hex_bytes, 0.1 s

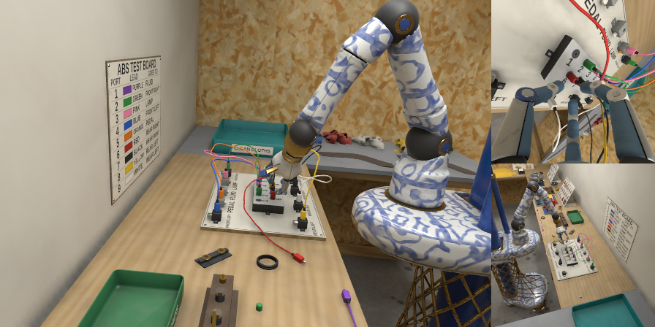R 133 404 1050, -13 80 58, -10 -59 80, 29, tips 0 -25 148, 19 11 146, -19 11 146. Base. Camera 516, 2 31 95, 100 -8 0

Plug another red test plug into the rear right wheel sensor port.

7FA8176E08BD7DA7D5CE7800800800800800800800800800800800800
